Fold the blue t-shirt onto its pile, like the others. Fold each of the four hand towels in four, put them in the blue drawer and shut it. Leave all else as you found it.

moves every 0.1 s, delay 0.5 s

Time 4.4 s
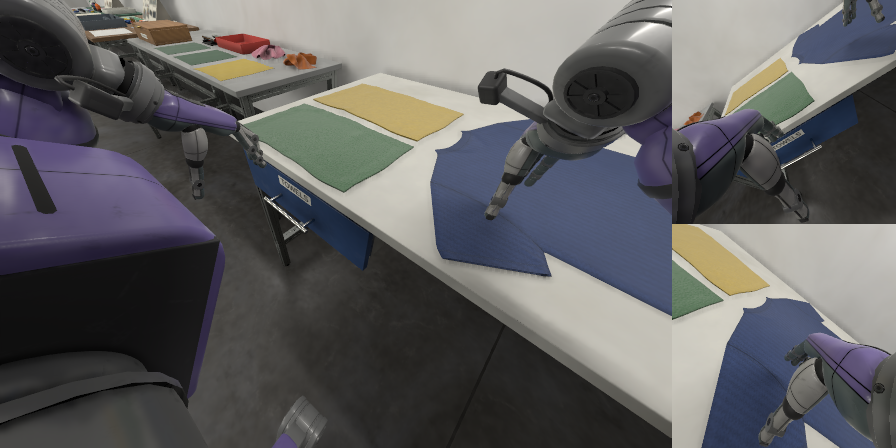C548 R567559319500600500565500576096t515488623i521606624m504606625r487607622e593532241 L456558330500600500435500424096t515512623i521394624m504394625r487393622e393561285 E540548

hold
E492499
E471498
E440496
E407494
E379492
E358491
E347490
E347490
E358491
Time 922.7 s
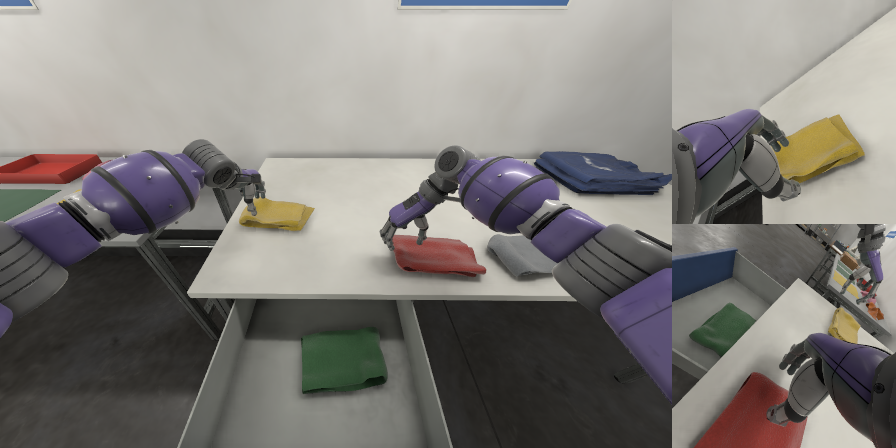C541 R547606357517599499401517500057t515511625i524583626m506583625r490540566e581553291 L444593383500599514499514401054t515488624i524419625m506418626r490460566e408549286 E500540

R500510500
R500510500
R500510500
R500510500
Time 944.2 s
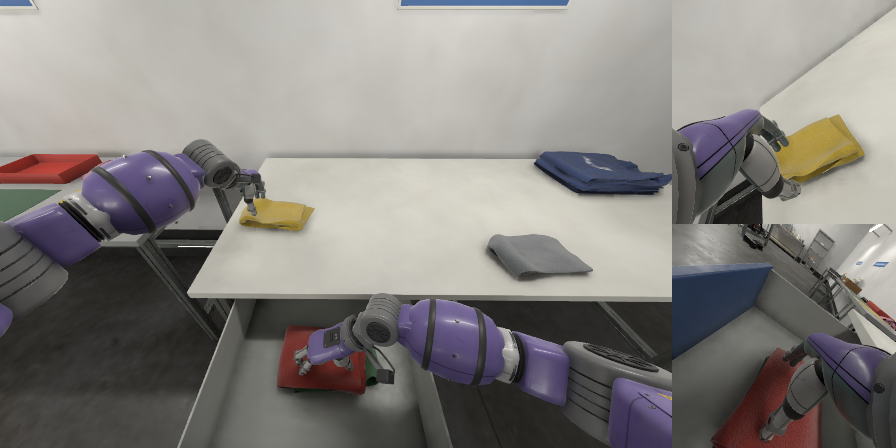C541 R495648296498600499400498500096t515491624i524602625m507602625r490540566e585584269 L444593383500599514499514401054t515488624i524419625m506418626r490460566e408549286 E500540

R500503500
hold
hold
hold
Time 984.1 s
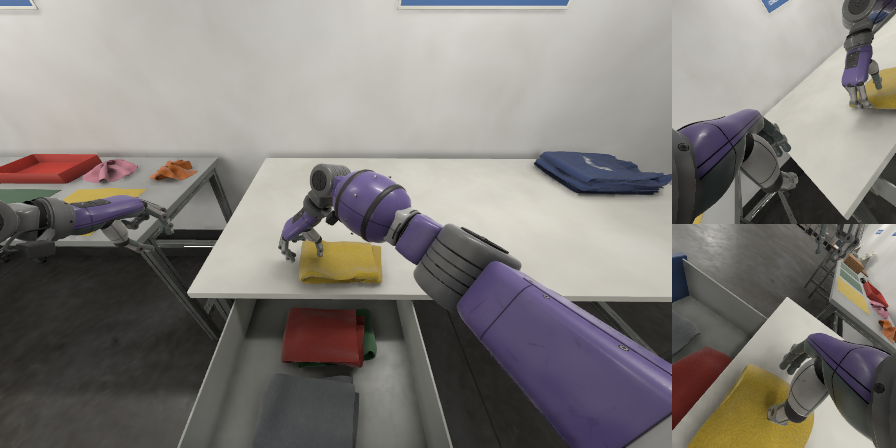C541 R481613350517599499401517500057t515511624i524583625m506583625r490540566e541559296 L406582336509597524467526409032t515477624i523430626m506429625r490460566e374534232 E500540

Rt500499500
hold
hold
R500502500500500502500
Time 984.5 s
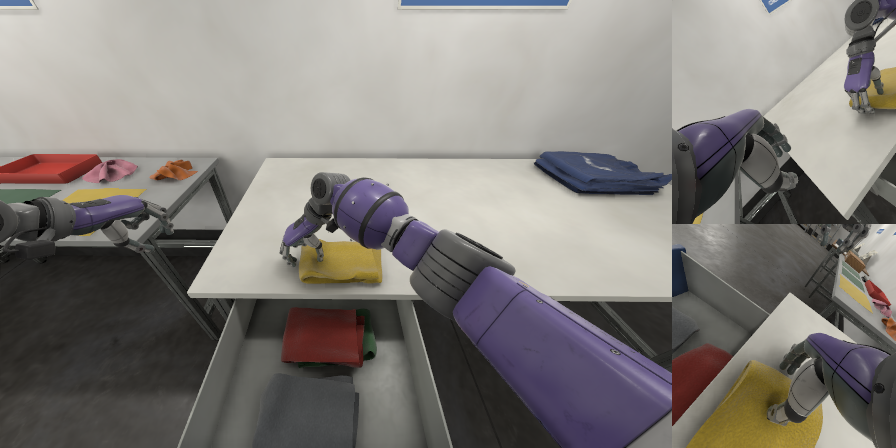C541 R481617350517599499401517500057t515511624i524583625m506583625r490540566e540560296 L406582336509597524467526409032t515477624i523430626m506429625r490460566e374534232 E500540

R501503500500500504500t500502500i500498500m500497500
R502503500t500505500m500498500
R503501500t500502500i500498500
R502501500t500503500m500499500
R502501500500500499500t501509499i500495500m500495499r500500498
R503501500t500504500m500495500r500500501
R503500500500500499500t500504500i500495500m500495500r500500501
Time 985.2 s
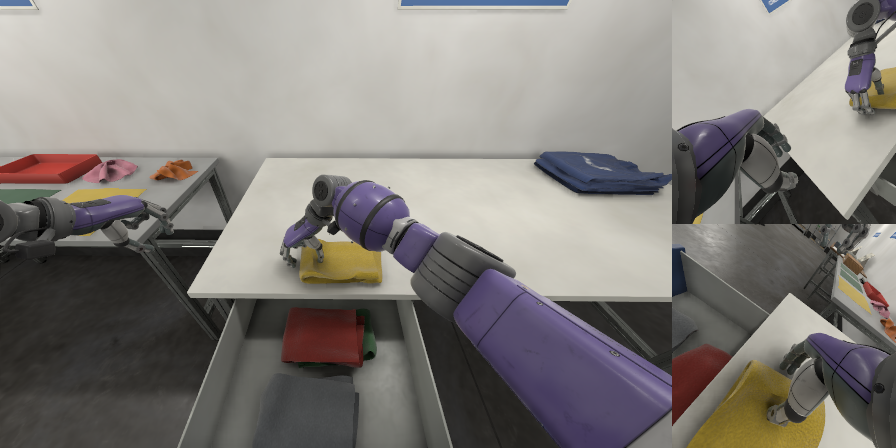C541 R481618350514599499401514500056t515511624i524583625m506582625r490540566e542562295 L406582336509597524467526409032t515477624i523430626m506429625r490460566e374534232 E500540

R502501500500500499500t500503500i500496500m500496500r500500501
R502501500500500498500t501507499r500500499
R503501500t501516497i499492499m500493498r500500497e503496502
R503500500500500498500t502523495i499489498m500490497e502496502
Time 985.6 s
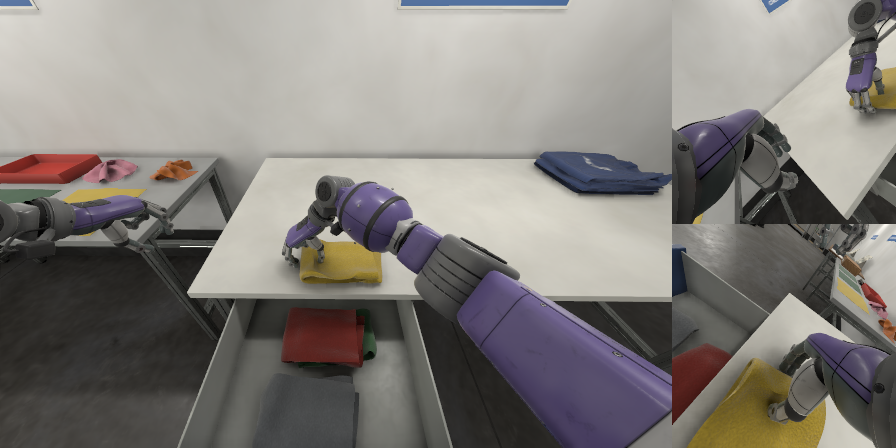C540 R482618350514599499401514501048t515516624i524579625m506579625r490540565e542562295 L406582336509597524467526409032t515477624i523430626m506429625r490460566e374534232 E500540

R503500500t502521495i499489498m499490498r500500497
R502501500500500498500t501516496i500491498m499492498r500500497
R503501500500500498500t501510497i500493499m500493499
R503501500500500498500t500509497i500493499m500494499r500500497
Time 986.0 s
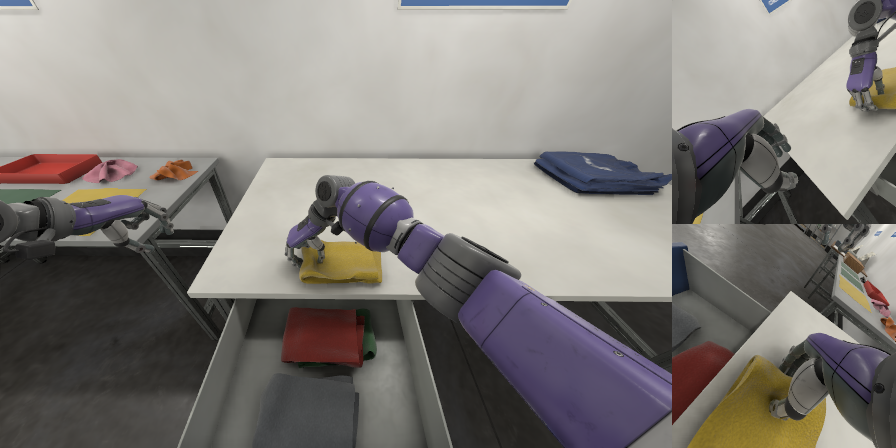C540 R483618350517599499401517500039t515520624i524574625m506574625r490540566e543561296 L406582336509597524467526409032t515477624i523430626m506429625r490460566e374534232 E500540

R504501500t500510497i499493499m500494499r500500497
R503501500500500499500t500511497i499493499m500494499
R504501500500500498500t500512496i499493498m500493498r500501497
Ri500492498
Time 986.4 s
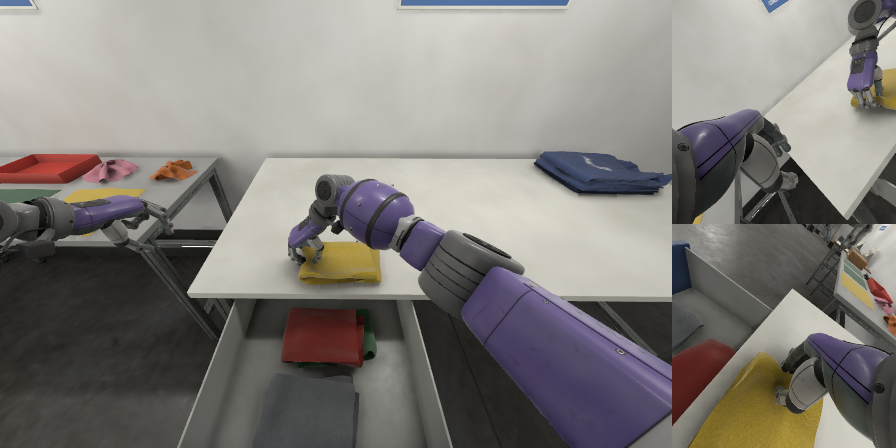C540 R484617351519598500402519501012t517538621i523564623m506565622r490540562e543560296 L406582336509597524467526409032t515477624i523430626m506429625r490460566e374534232 E500540

R503501500500500500500t500513495i500492498m500492498
R503501500500500502500r500501499
R502501500500500504500t500514495i499492498
R501501500500500504500t500515495i499491498m499493498r500502499
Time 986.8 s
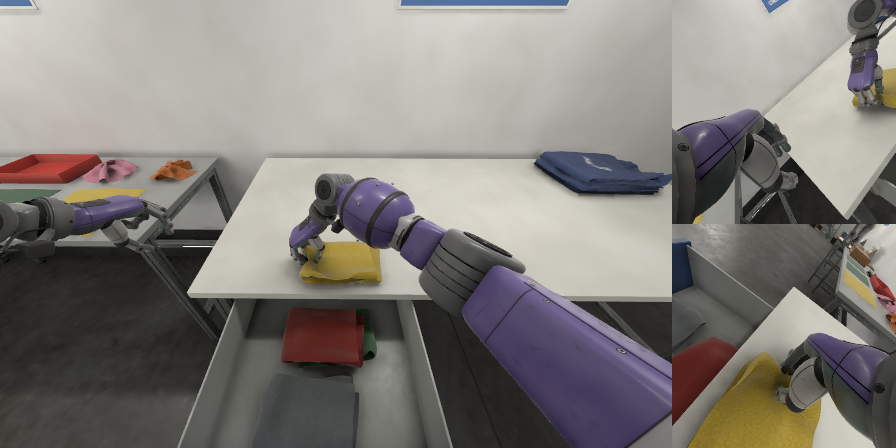C540 R485617350521598500402521501009t517538622i523562624m506562623r490540558e543560296 L406582336509597524467526409032t515477624i523430626m506429625r490460566e374534232 E500540

R501501500500500504500
R501501500500500504500t500516494m499492497
Ri498490497
Rt500517494m500491497
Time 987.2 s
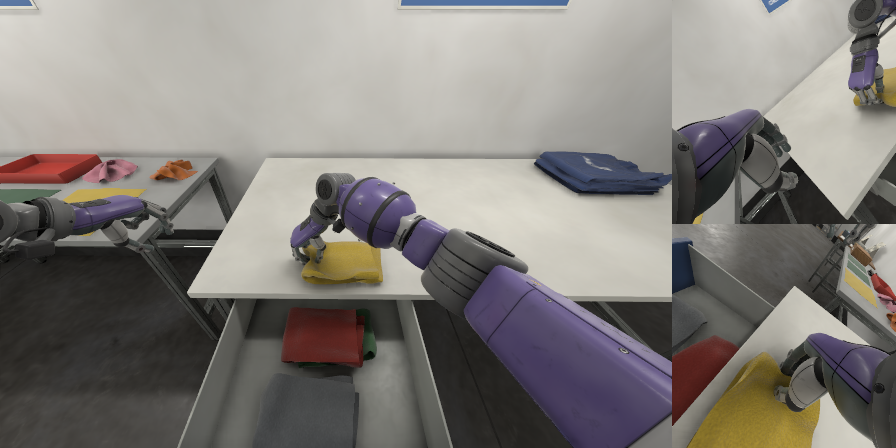C540 R486617350520598500402520501007t517538622i523561624m507560623r490542556e545561296 L406582336509597524467526409032t515477624i523430626m506429625r490460566e374534232 E500540

hold
hold
Ri499489496m499491496
Rt500518493
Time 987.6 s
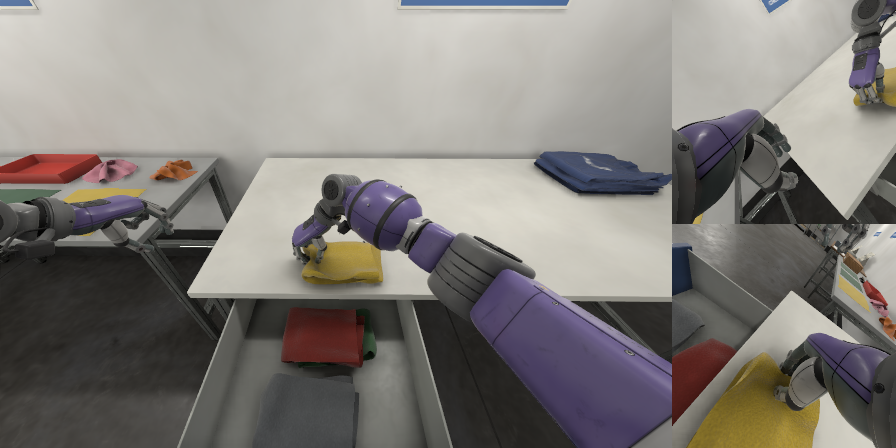C540 R486617350514599500401514501007t517538622i523560625m506560624r490543556e547562295 L406582336509597524467526409032t515477624i523430626m506429625r490460566e374534232 E500540

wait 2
R502494500
R504485499
R505480499
R505479499m500491496
R505480499
R505480499
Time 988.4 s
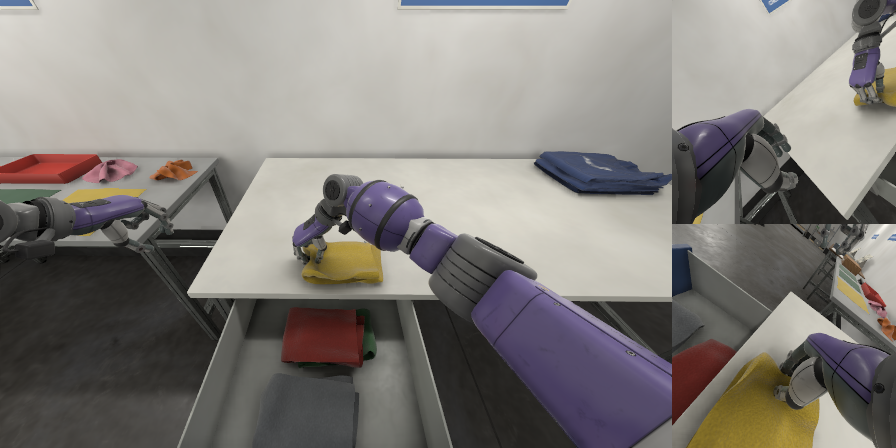C540 R486616350514599500401514501006t517538623i523560625m506559624r490543556e548562296 L406582336509597524467526409032t515477624i523430626m506429625r490460566e375534232 E500540

R504480499
R504479499499500501500
R506479497
R507479494500500501500
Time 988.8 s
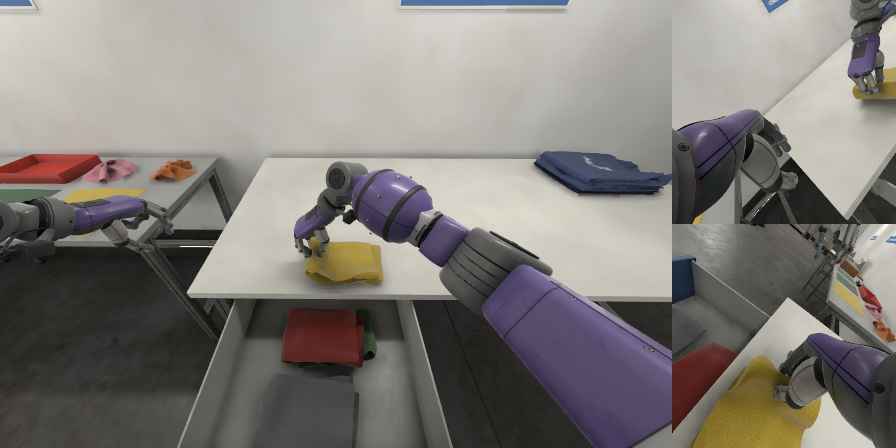C541 R489607350514599500401514501006t517538623i523560625m506559624r490543556e552560296 L406582336509597524467526409032t515477624i523430626m506429625r490460566e374534232 E500540

R508478493500500502500e516493501
R508477493
R508477493500500502500
R507478493
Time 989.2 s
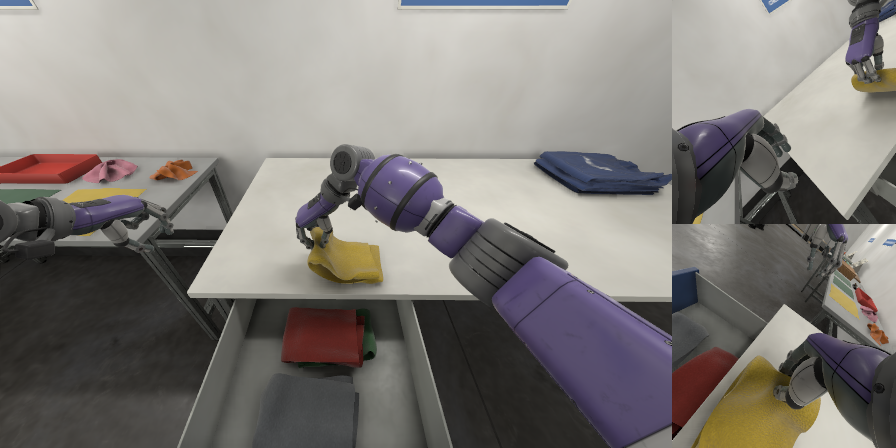C541 R491599349513599499401513501006t517538623i523560625m507559624r490543556e555557297 L406582336509597524467526409032t515477624i523430626m506429625r490460566e375534231 E500540

R508478494499500502500
R507480494499500502500
R505488496
R501496499m499491496
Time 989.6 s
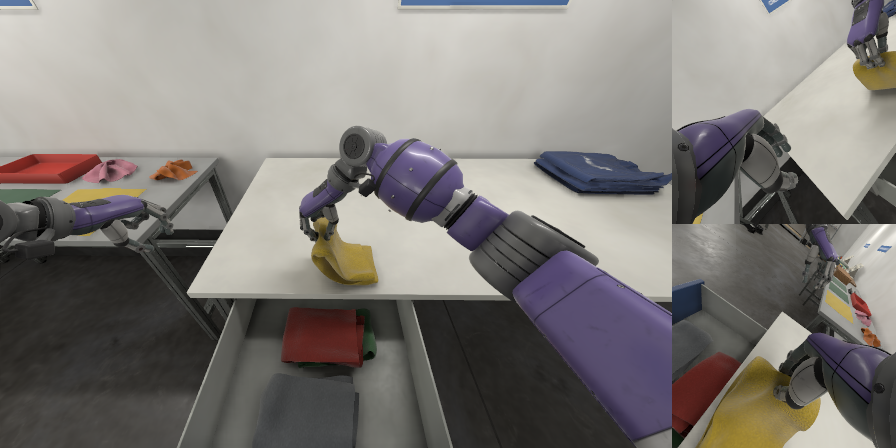C541 R494589346511599500401511501006t517538623i523560625m507559624r490543556e561554297 L406582336509597524467526409032t515477624i523430626m506429625r490460566e374534231 E500540

hold
hold
hold
hold
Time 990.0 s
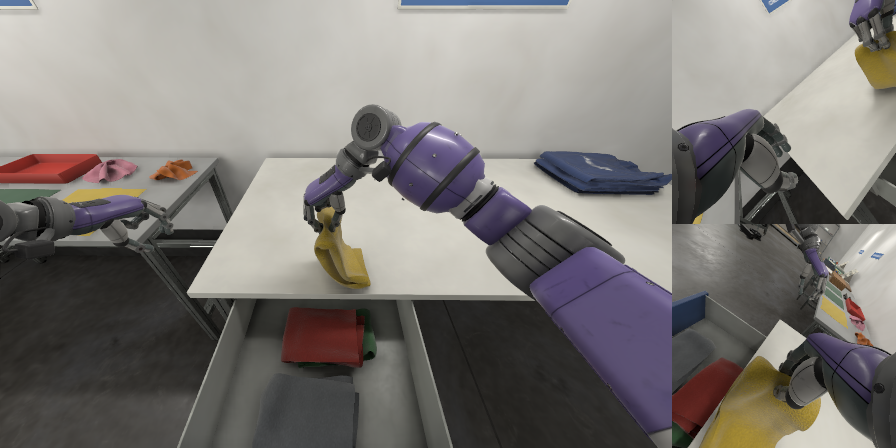C540 R497581344509600500400509501006t517539623i523560625m507559624r490543556e565552297 L406582336509597524467526409032t515477624i523430626m506429625r490460566e374534232 E500540

hold
R506491493500500501500
R511482485
R515477482500500502500
R514477482
R514478483500500501500
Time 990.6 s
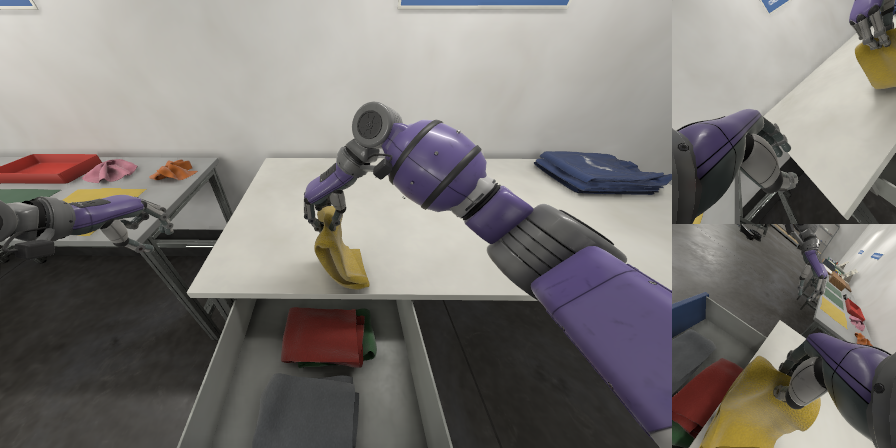C541 R496581344509600499400509501006t517538623i523560625m506559624r490543556e565552297 L406582336509597524467526409032t515477624i523430626m506429625r490460566e374534231 E500540

R513480482500500501500
R512487479499500501500e519497493
R512495475
R511500473
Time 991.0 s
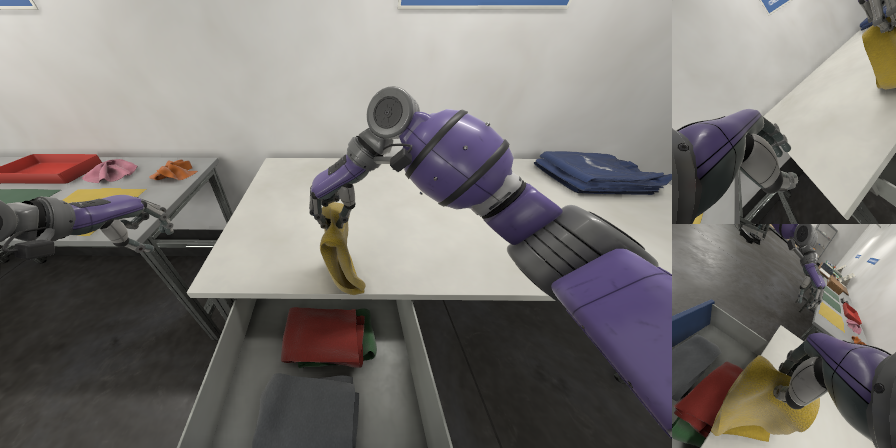C540 R502572337506600500400506501006t517539623i523560625m506559624r490543556e573551295 L406582336509597524467526409032t515477624i523430626m506429625r490460566e374534232 E500540

R510501472
R510500473
R511499473
R511499472
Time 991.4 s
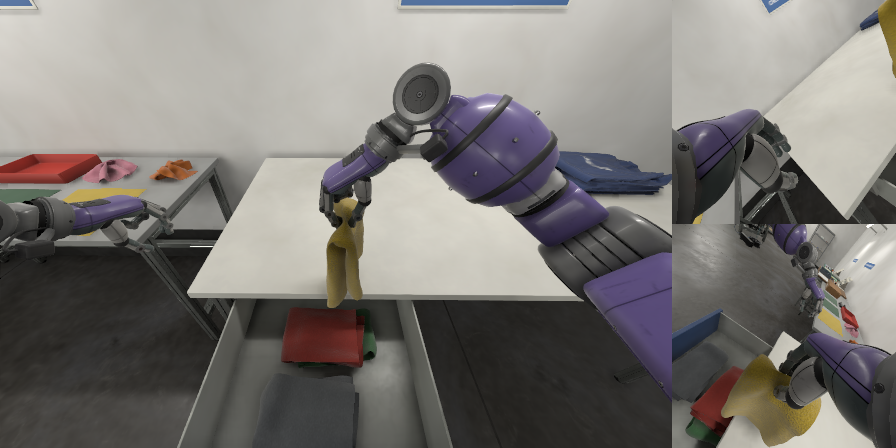C541 R507567328505600500400505501006t517539623i523560625m506559624r490543556e581550292 L406582336509597524467526409032t515477624i523430626m506429625r490460566e374534231 E500540

R510501472
R507507476
R504513479
R502516480
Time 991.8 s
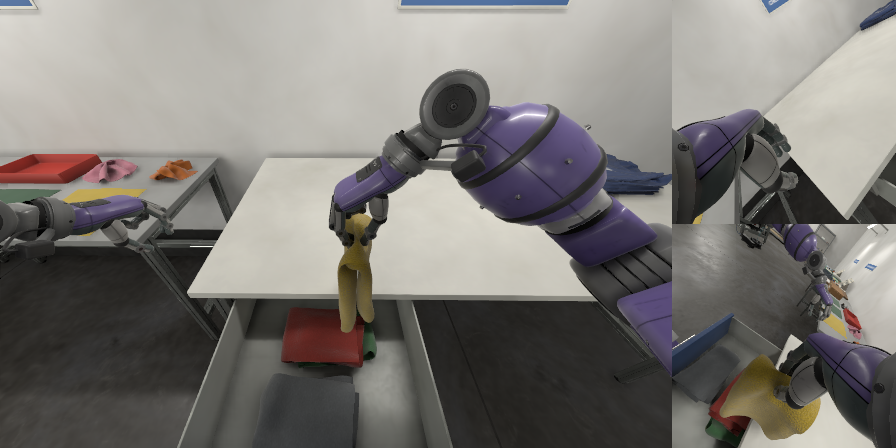C541 R511567317505600500400505501006t517539623i523560625m506559624r490543556e587552288 L406582336509597524467526409032t515477624i523430626m506429625r490460566e374534231 E500540

R502517479
R502516479
R502516480
R502516480
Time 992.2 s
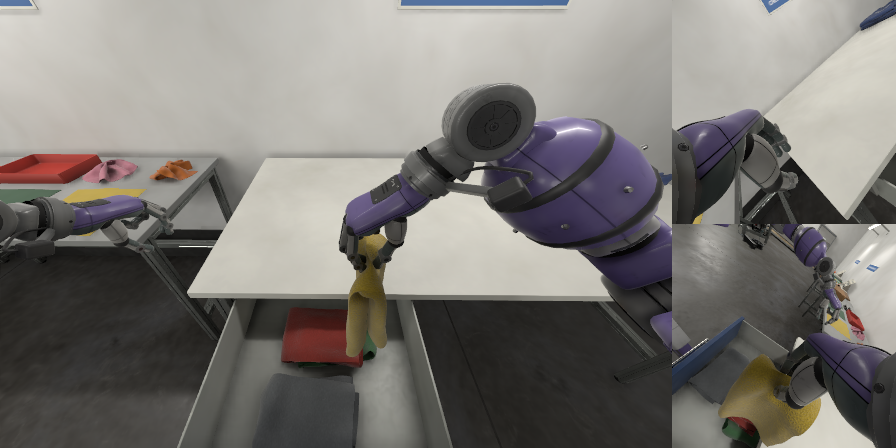C541 R515569305505600500400505501006t517539623i523560625m506559624r490543556e595555282 L406582336509597524467526409032t515477624i523430626m506429625r490460566e374534231 E500540

R502517480
R501517483
R500517486
R500517487e507504490
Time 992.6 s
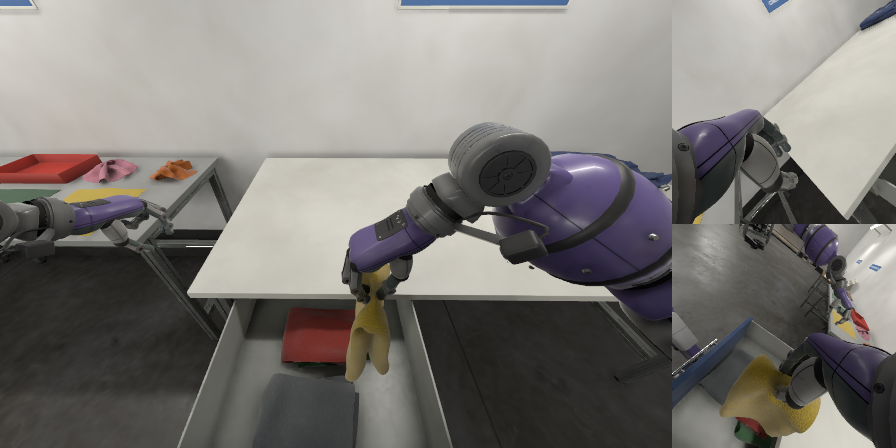C541 R515576297505600499400505501006t517539623i523560625m506559624r490543556e598558278 L406582336509597524467526409032t515477624i523430626m506429625r490460566e374534232 E500540

R499517487
R499517486
R499517486
R500517487
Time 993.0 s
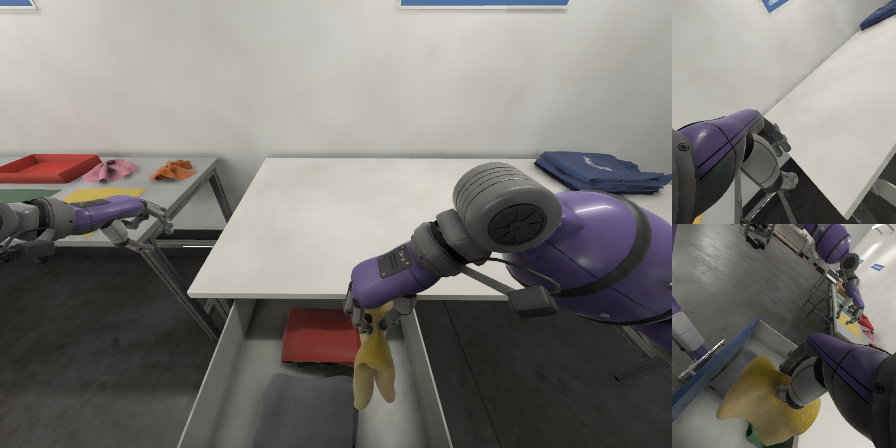C541 R516584289505600499400505501006t517539623i523560625m506559624r490543556e602563271 L406582336509597524467526409032t515477624i523430626m506429625r490460566e374534232 E500540

R500516488
R500510492
hold
R500500500
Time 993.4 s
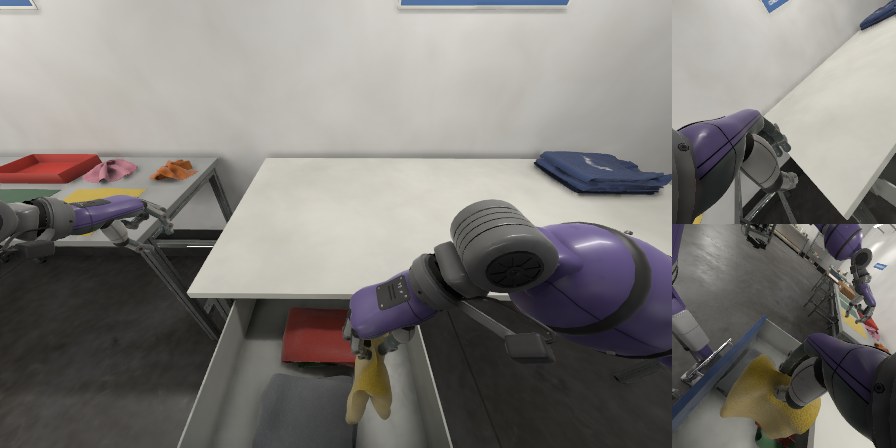C541 R516591283505600499400505501006t517539623i523560625m506559624r490543556e605565267 L406582336509597524467526409032t515477624i523430626m506429625r490460566e374534231 E500540

R500500500
hold
hold
hold
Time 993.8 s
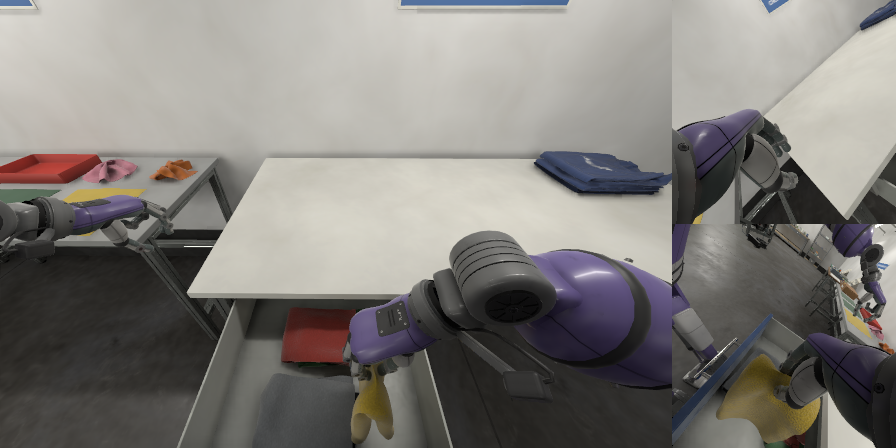C540 R516596280505600499400505501006t517539623i523560625m506559624r490543556e606567264 L406582336509597524467526409032t515477624i523430626m506429625r490460566e374534232 E500540

hold
hold
hold
hold
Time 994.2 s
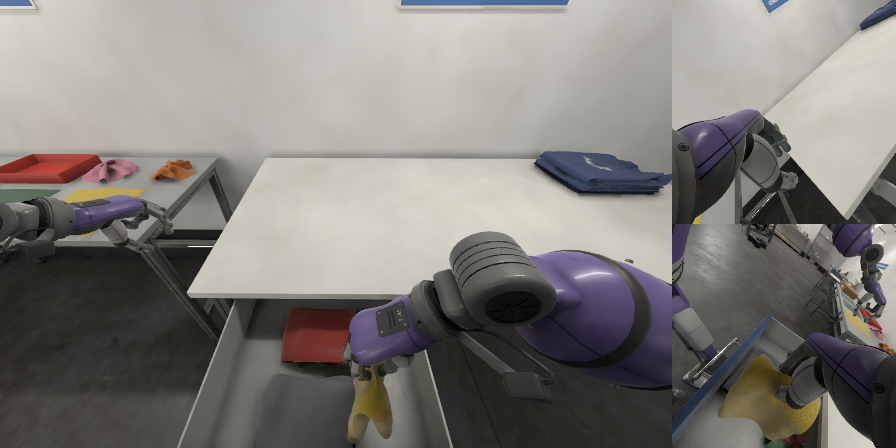C541 R516596280505600499400505501006t517539623i523560625m506559624r490543556e606567264 L406582336509597524467526409032t515477624i523430626m506429625r490460566e374534231 E500540

hold
hold
hold
hold
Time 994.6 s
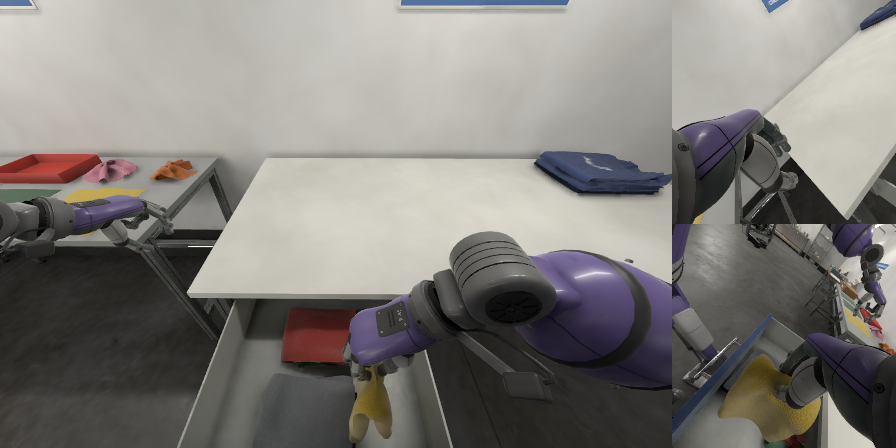C541 R516596280505600499400505501006t517539623i523560625m506559624r490543556e606567264 L406582336509597524467526409032t515477624i523430626m506429625r490460566e374534231 E500540

hold
hold
hold
hold
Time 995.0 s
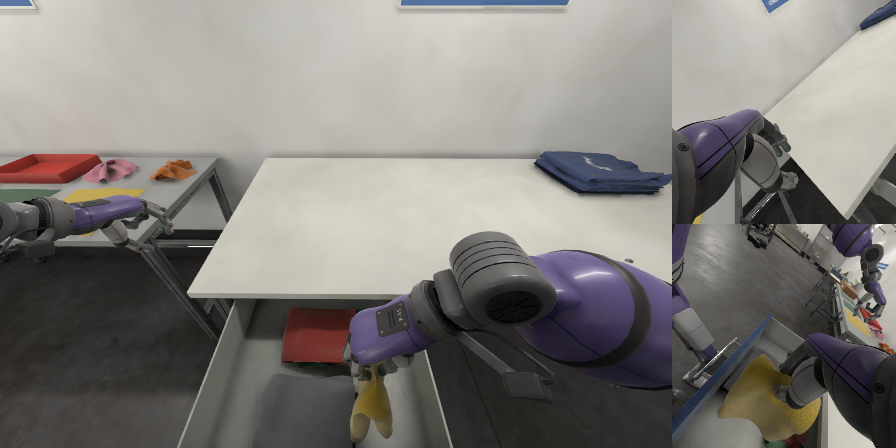C541 R516596280505600499400505501006t517539623i523560625m506559624r490543556e606567264 L406582336509597524467526409032t515477624i523430626m506429625r490460566e374534231 E500540

hold
hold
hold
hold
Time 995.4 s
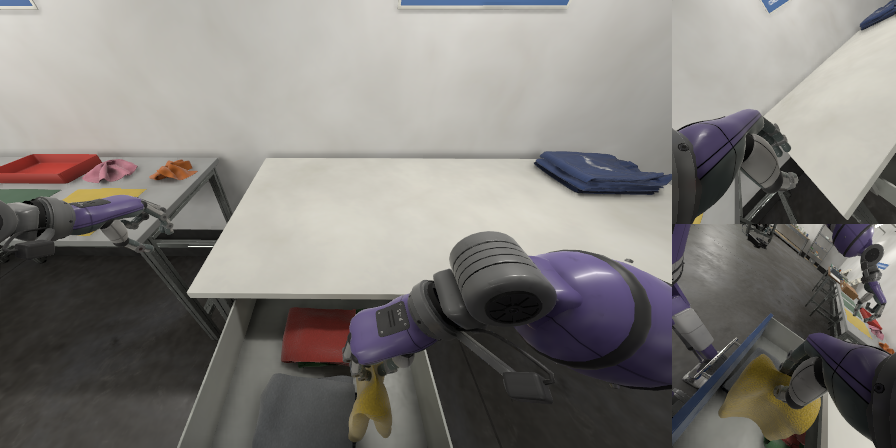C541 R516596280505600499400505501006t517539623i523560625m506559624r490543556e606567264 L406582336509597524467526409032t515477624i523430626m506429625r490460566e374534231 E500540

hold
hold
hold
hold
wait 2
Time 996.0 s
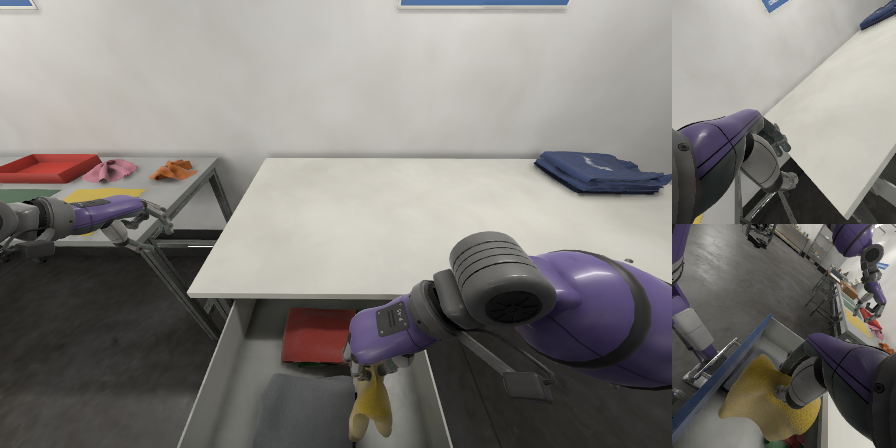C541 R516596280505600499400505501006t517539623i523560625m506559624r490543556e606567264 L406582336509597524467526409032t515477624i523430626m506429625r490460566e374534231 E500540

R499501500
R498506499
R496512497
R495514496
R495514496
R492511497
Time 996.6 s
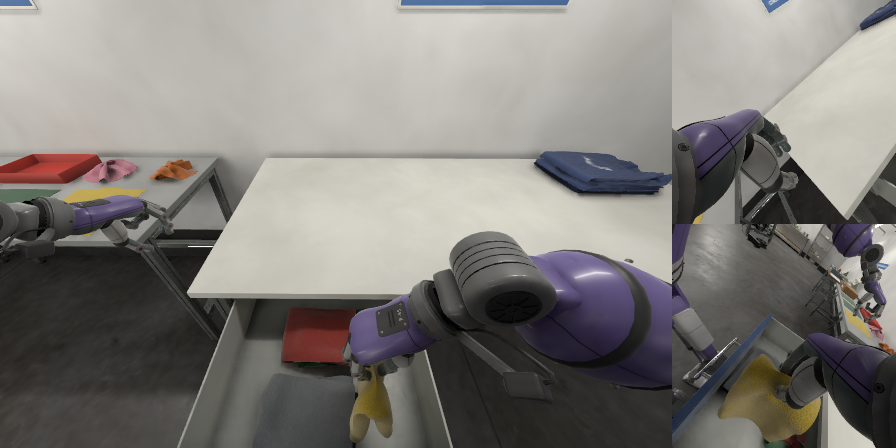C541 R516596280505600499400505501006t517539623i523560625m506559624r490543556e606567264 L406582336509597524467526409032t515477624i523430626m506429625r490460566e374534231 E500540

R487509498
R485507499
R485507498
R485507498
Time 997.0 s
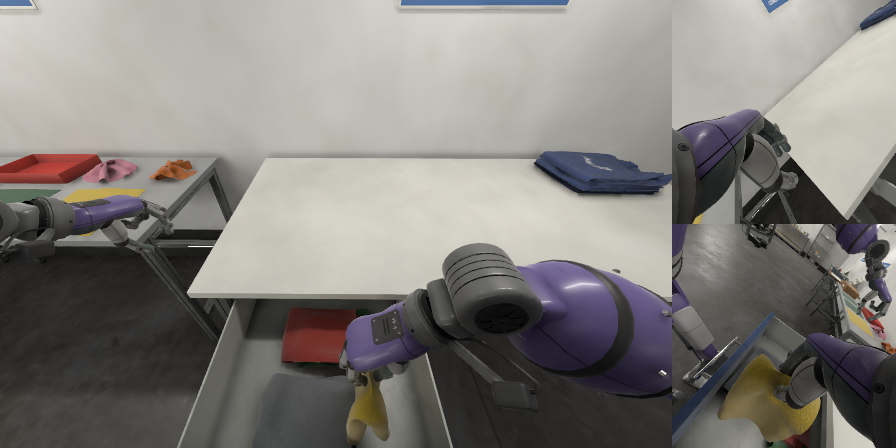C541 R514600279505600499400505501006t517539623i523560625m506559624r490543556e605569264 L406582336509597524467526409032t515477624i523430626m506429625r490460566e374534231 E500540

R485507499
R485507499
R485506499
R484506499
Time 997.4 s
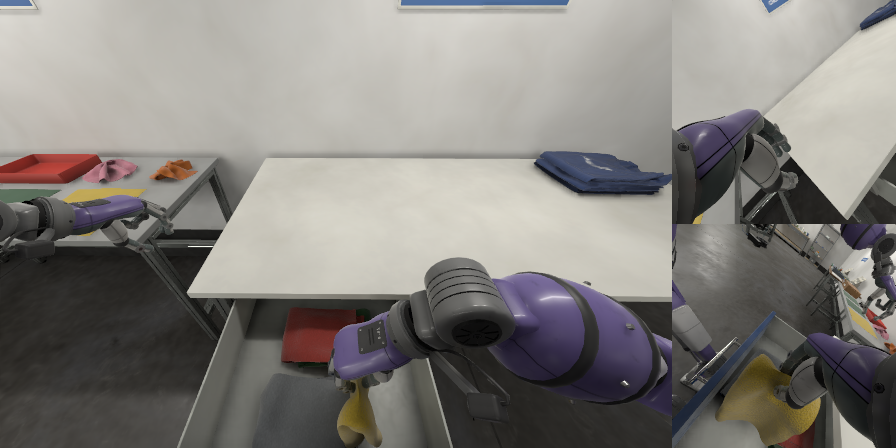C541 R509605278505600499400505501006t517539623i523560625m506559624r490543556e599575266 L406582336509597524467526409032t515477624i523430626m506429625r490460566e374534231 E500540

R484507499
R484510499
R485513500
R485514500
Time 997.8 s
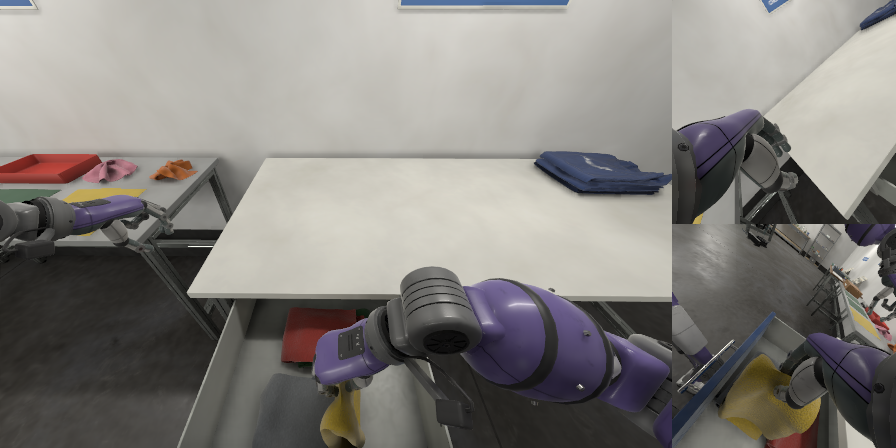C541 R502608277505600499400505501006t517539623i523560625m506559624r490543556e593579268 L406582336509597524467526409032t515477624i523430626m506429625r490460566e374534231 E500540

R484514499
R484514499
R485514500
R491509500
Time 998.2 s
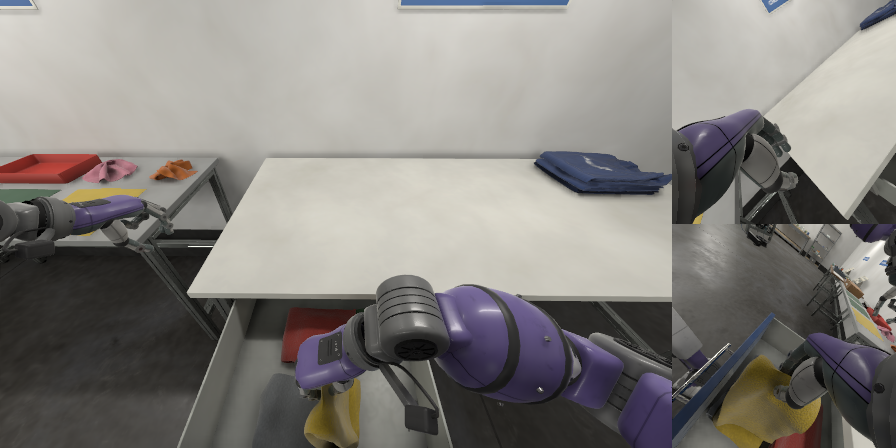C541 R495611277505600499400505501006t517539623i523560625m506559624r490543556e587583270 L406582336509597524467526409032t515477624i523430626m506429625r490460566e374534231 E500540

hold
hold
hold
hold
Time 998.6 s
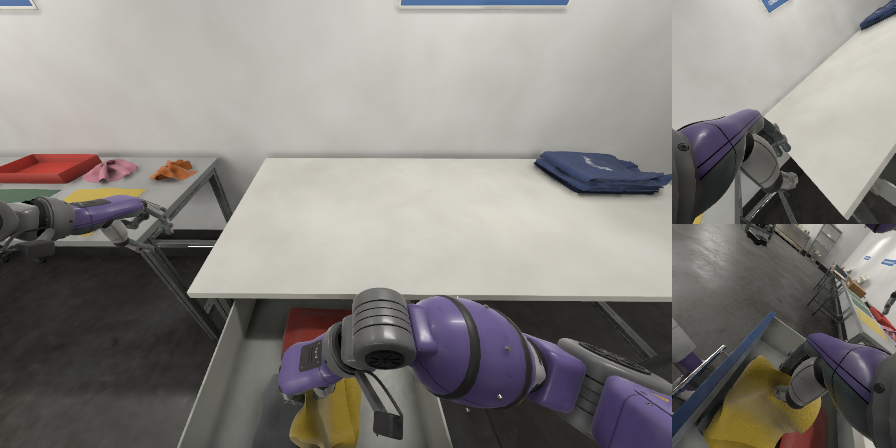C541 R489618277505600499400505501006t517539623i523560625m506559624r490543556e581587270 L406582336509597524467526409032t515477624i523430626m506429625r490460566e374534231 E500540

R499501500
R498506500
R496512500
R495514500
R496515500
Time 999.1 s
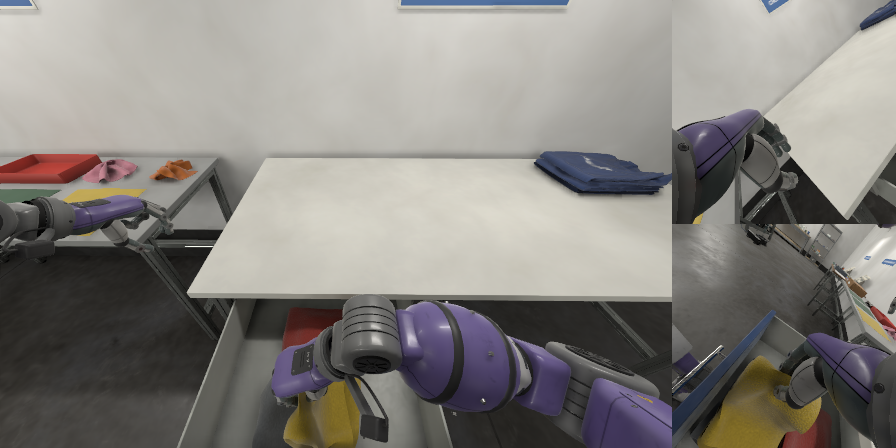C541 R487619277505600499400505501006t517539623i523560625m506559624r490543556e580587270 L406582336509597524467526409032t515477624i523430626m506429625r490460566e374534231 E500540

R496515500
R495515500
R494515499
R493515500501500501500
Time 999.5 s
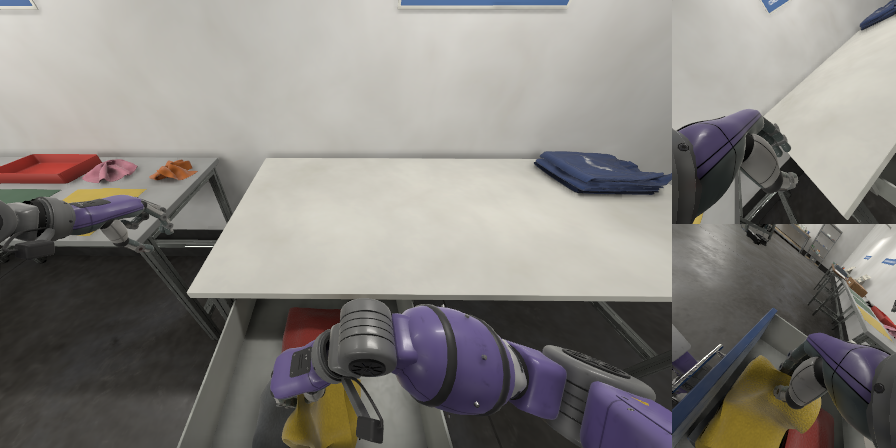C541 R486623277505600499400505501006t517539623i523560625m506559624r490543556e579589268 L406582336509597524467526409032t515477624i523430626m506429625r490460566e374534231 E500540

R493515500
R493515500500500501500
R493515500500500501500
R492515500
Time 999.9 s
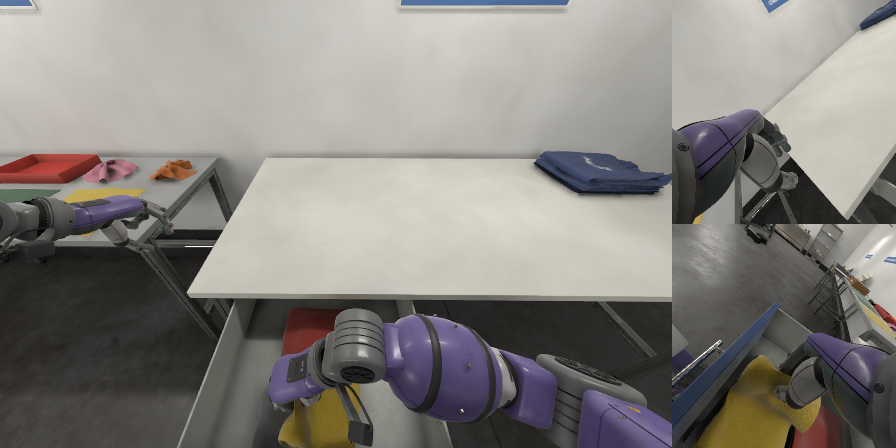C541 R484630277505600499400505501006t517539623i523560625m506559624r490543556e577591267 L406582336509597524467526409032t515477624i523430626m506429625r490460566e374534231 E500540

R492514500500500501500
R492512500
R492512500
R491512500
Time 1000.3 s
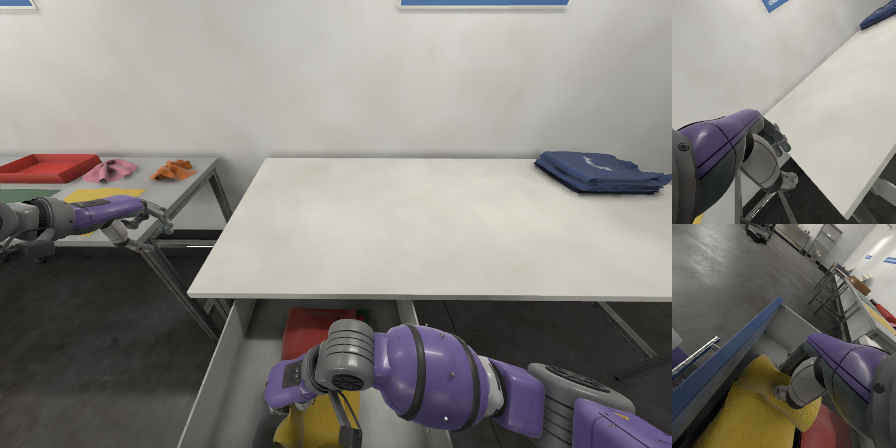C541 R481636277504600499400504501006t517539623i523560625m506559624r490543556e575593265 L406582336509597524467526409032t515477624i523430626m506429625r490460566e374534231 E500540

R492512500
R492511500
R492510500
R491509499
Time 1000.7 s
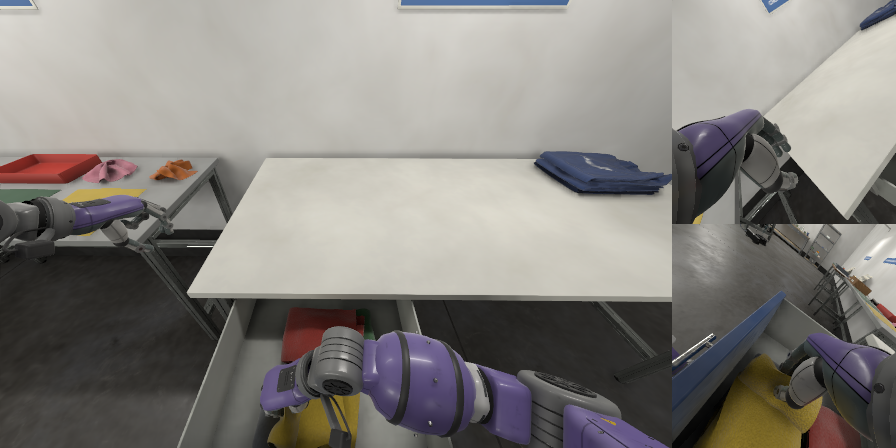C541 R477642277503600499400503501006t517539623i523560625m506559624r490543556e572596264 L406582336509597524467526409032t515477624i523430626m506429625r490460566e374534231 E500540

R491508499
R492507500
R495504501
R498501500
